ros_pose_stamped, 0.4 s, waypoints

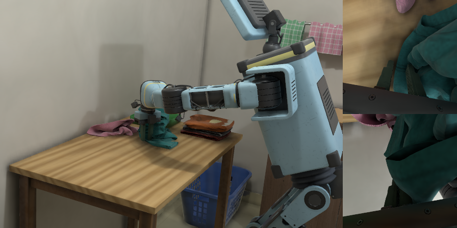R 643 -70 964, 85 53 -1, -53 85 -2, 2. L 598 47 821, -1 0 -100, -51 -86 0, 26. Base. Camera -240 1806 1461, 37 -89 -26, -91 -40 8
right_pose: {position: {x: 0.6431, y: -0.0704, z: 0.9640}, orientation: {x: -0.203, y: 0.680, z: 0.191, w: 0.678}}
right_gripper: {position: 0.0024}
left_pose: {position: {x: 0.5985, y: 0.0472, z: 0.8215}, orientation: {x: 0.965, y: -0.264, z: -0.004, w: 0.000}}
left_gripper: {position: 0.0263}
base: {forward: 0.0000, left: 0.0000, turn_left: 0.000}

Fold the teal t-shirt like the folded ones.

right_pose: {position: {x: 0.6432, y: -0.0703, z: 0.9640}, orientation: {x: -0.203, y: 0.680, z: 0.190, w: 0.678}}
right_gripper: {position: 0.0012}
left_pose: {position: {x: 0.5973, y: 0.0456, z: 0.8122}, orientation: {x: 0.964, y: -0.265, z: -0.003, w: 0.000}}
